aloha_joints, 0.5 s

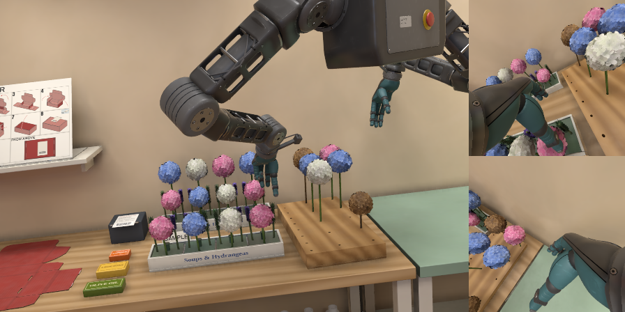R joints -37 20 39 136 49 -96 31, 250 -395 340, -25 49 -84, 77 -43 -48, 96, tips 15 -12 123, 21 106 124, 4 106 125, -13 107 122. L joints 35 50 -90 120 2 -53 66, 344 90 203, 0 -1 -100, -88 48 -1, 94, tips 15 8 124, 24 -101 126, 6 -101 125, -10 -40 66. Torso joints 763. Base. Camera -635 1067 617, 74 -64 -21, -67 -74 -11
[0.613, 0.870, -1.566, 2.099, 0.036, -0.926, 1.149, 0.98, 0.015, 0.008, 0.124, 0.024, -0.101, 0.126, 0.006, -0.101, 0.125, -0.010, -0.040, 0.066, -0.648, 0.355, 0.684, 2.372, 0.862, -1.672, 0.542, 1.00, 0.015, -0.012, 0.123, 0.021, 0.106, 0.124, 0.004, 0.106, 0.125, -0.013, 0.107, 0.122, 0.763, 0.000, 0.000, 0.000]

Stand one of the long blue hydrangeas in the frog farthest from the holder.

[0.603, 0.448, -1.479, 2.028, 0.004, -1.476, 1.354, 0.97, 0.015, 0.008, 0.124, 0.024, -0.101, 0.126, 0.006, -0.101, 0.125, -0.010, -0.040, 0.066, -0.649, 0.355, 0.684, 2.371, 0.862, -1.671, 0.541, 1.00, 0.015, -0.012, 0.123, 0.021, 0.106, 0.124, 0.004, 0.106, 0.125, -0.013, 0.107, 0.122, 0.763, 0.000, 0.000, 0.000]
